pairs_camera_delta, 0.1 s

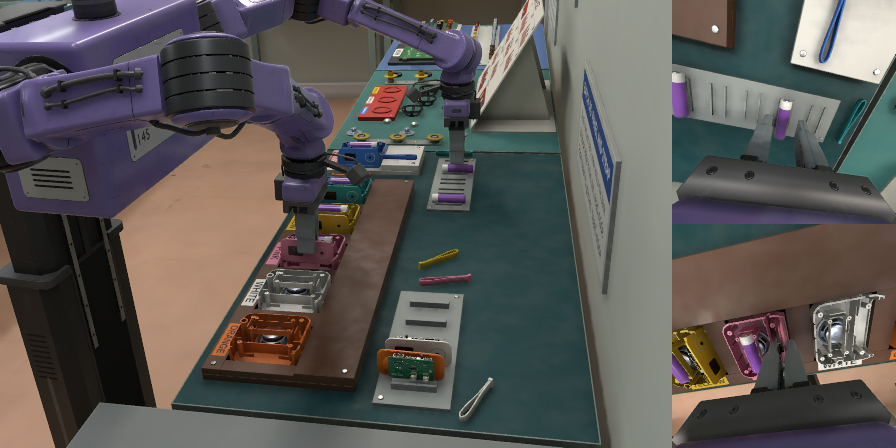R -45 30 1204, 2 89 45, -21 44 -87, 10. L 249 -145 1545, 7 90 44, 18 -45 88, 33. Base. Camera 618, -6 -89 -44

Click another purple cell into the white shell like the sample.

R: position x=-1 y=+2 z=+2 rotation rx=-0.4 ry=+1.1 rz=-2.2 grip=-10 | L: position x=+0 y=+0 z=+0 | base forward=+0 left=+0 turn_left=+0.0
